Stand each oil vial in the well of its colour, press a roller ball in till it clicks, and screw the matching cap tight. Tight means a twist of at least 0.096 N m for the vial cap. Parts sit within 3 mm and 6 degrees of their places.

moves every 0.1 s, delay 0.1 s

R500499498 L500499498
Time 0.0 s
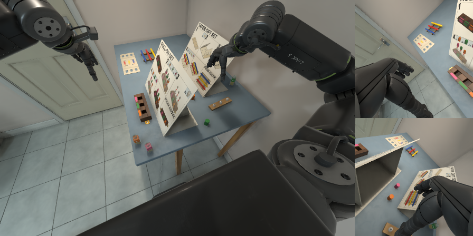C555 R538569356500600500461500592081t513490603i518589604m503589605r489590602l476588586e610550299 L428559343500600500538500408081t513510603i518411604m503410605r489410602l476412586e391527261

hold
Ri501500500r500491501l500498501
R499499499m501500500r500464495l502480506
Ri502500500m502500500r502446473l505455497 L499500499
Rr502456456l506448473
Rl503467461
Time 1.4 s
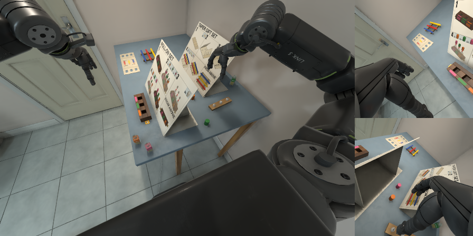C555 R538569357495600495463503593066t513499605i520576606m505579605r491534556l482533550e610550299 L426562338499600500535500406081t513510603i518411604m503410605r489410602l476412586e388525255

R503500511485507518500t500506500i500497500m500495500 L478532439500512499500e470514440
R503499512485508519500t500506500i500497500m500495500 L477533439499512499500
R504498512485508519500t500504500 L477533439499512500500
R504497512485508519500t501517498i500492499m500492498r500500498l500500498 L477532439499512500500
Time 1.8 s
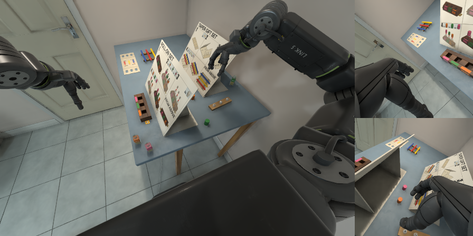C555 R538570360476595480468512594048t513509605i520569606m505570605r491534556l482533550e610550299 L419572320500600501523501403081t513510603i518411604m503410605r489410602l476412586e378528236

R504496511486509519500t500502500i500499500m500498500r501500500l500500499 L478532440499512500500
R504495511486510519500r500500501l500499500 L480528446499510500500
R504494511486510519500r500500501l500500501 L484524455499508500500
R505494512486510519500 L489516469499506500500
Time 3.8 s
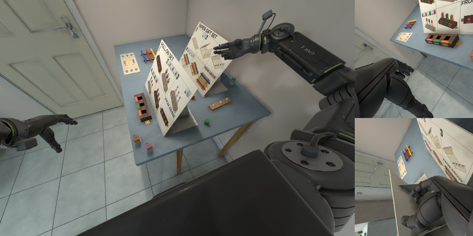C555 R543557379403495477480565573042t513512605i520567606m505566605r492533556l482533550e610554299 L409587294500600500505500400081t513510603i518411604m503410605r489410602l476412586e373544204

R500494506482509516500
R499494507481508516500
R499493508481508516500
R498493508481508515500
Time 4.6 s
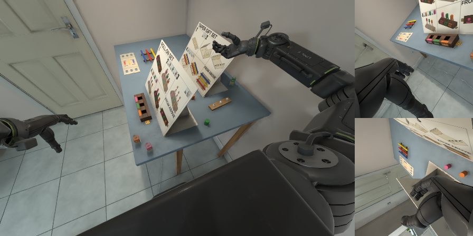C555 R542551386410457507465581546042t513512605i520567606m505566605r492533556l482533550e611554298 L409587294500600500505500400081t513510603i518411604m503410605r489410602l476412586e373544204

R499490510482510516500
R499489511482511516500
R499488511483511516500
R499486511484511516500
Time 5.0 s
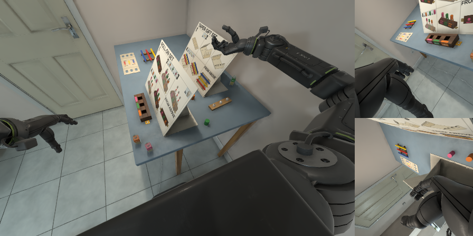C555 R542548390421445527455583534042t513512605i520567606m505566605r492533556l482533550e611554298 L409587294500600500505500400081t513510603i518411604m503410605r489410602l476412586e373544204

R500485510484511517500
R500484510485512517500
R500484510485512517500
R500483510486512518500
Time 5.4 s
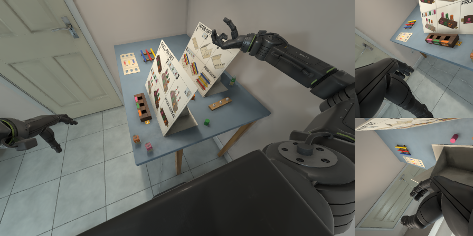C555 R543543395436439546443578525042t513512605i520567606m505566605r492533556l482533550e611554298 L409587294500600500505500400081t513510603i518411604m503410605r489410602l476412586e373544204

R501483510486512519500
R502484510486512519500
R503485509487511519500
R504488509487511519500
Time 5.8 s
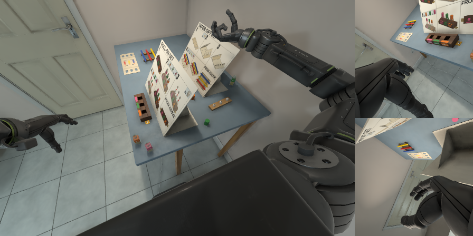C555 R544538400457437564431569522042t513512605i520567606m505566605r492533556l482533550e611554298 L409587294500600500505500400081t513510603i518411604m503410605r489410602l476412586e373544204

R504490510487511519500
R506493511486511519500
R508495511485511519500
R511497511485510518500
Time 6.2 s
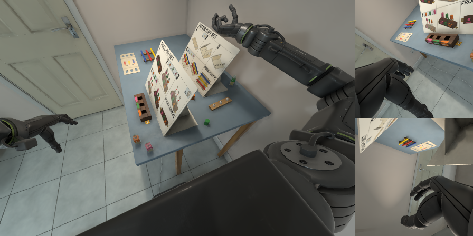C555 R546535404479441578420556522042t513512605i520567606m505566605r492533556l482533550e610554300 L409587294500600500505500400081t513510603i518411604m503410605r489410602l476412586e373544204

R513498511484509518500
R516500511483508518500
R520500510483508518500
R524499508483508518500
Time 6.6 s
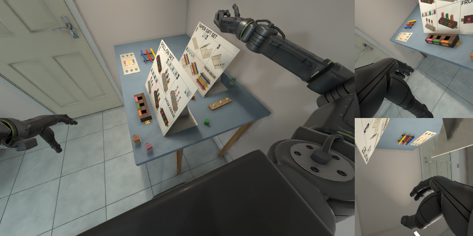C555 R550535408499453588412543521042t513512605i520567606m505566605r492533556l482533550e609552301 L409587294500600500505500400081t513510603i518411604m503410605r489410602l476412586e374544204

R527497507484507519500
R531494505484506520500
R534491504485506521500
R537491503486506521500
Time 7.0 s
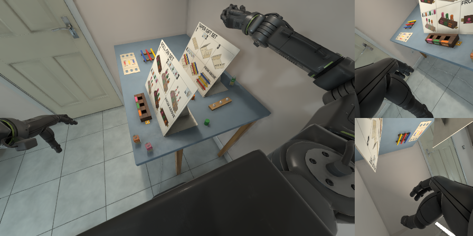C555 R559535412514472595406528522042t513512605i520567606m505566605r492533556l482533550e610549300 L409587294500600500505500400081t513510603i518411604m503410605r489410602l476412586e374544204

R540492503487506521500
R541497504487507521500
R541503505486507521500
R540511507485507520500
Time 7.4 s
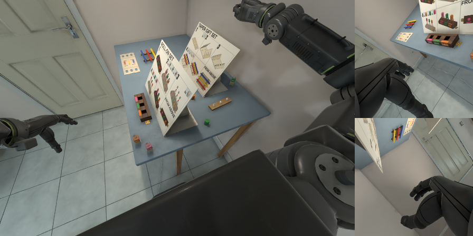C555 R572533413525492596404509526042t513512605i520567606m505566605r492533556l482533550e611547298 L409587294500600500505500400081t513510603i518411604m503410605r489410602l476412586e373544204

R539519508484507519500
R536529509483507518500
R532538510481506517500
R527548511480506515500
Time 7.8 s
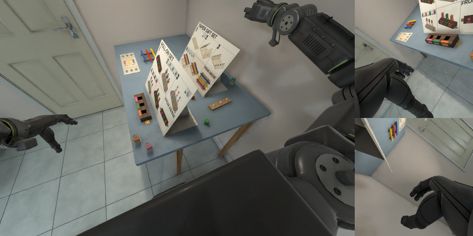C555 R585540416532515594406493533042t513512605i520567606m505566605r492533556l482533550e611547297 L409587294500600500505500400081t513510603i518411604m503410605r489410602l476412586e373544204

R522556511479505513500
R517563509478504511500
R513567506477503509500
R508569503477502508500
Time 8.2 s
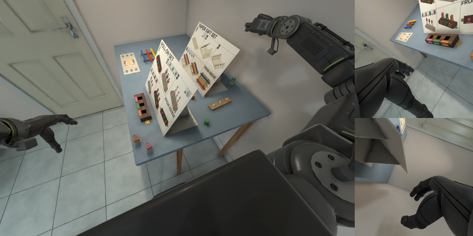C555 R593558420533541585410487541042t513512605i520567606m505566605r492533556l482533550e609548301 L409587294500600500505500400081t513510603i518411604m503410605r489410602l476412586e373544204

R504570500478501506500
R500570497478501505500
R497570495479500504500
R495568492480499504500
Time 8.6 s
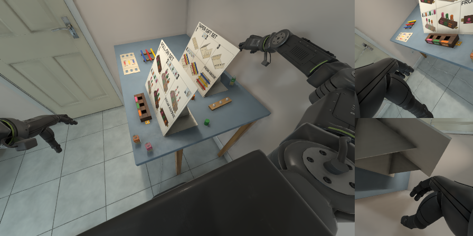C555 R595582420529564571411491545042t513512605i520567606m505566605r492533556l482533550e605552306 L409586294500600500505500400081t513510603i518411604m503410605r489410602l476412586e373544204

R494564489481498503500
R493554488484498502500
R494542489487498501500
R496527492492499501500
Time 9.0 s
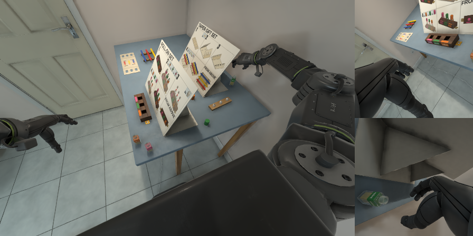C555 R593604417526579556411497545042t513512605i520567606m505566605r492533556l482533550e600557311 L409586294500600500505500400081t513510603i518411604m503410605r489410602l476412586e373544204

R498514495
R499504497498500500500
R499500498
hold
